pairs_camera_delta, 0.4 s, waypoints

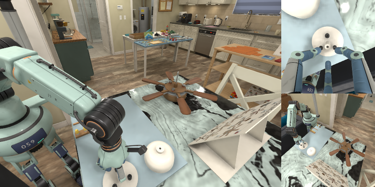R -82 265 446, 1 82 57, -51 50 -71, 43, tips 0 -30 146, 25 15 147, -26 15 146. Base. Camera 574, 0 -82 -57

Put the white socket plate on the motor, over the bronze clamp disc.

position x=+2 y=+51 z=+39 rotation rx=-0.2 ry=-1.5 rz=-1.5 grip=+1 thumb thumb_x=+0 thumb_y=+0 thumb_z=+0 index index_x=+0 index_y=+0 index_z=+0 middle middle_x=+0 middle_y=+0 middle_z=+0
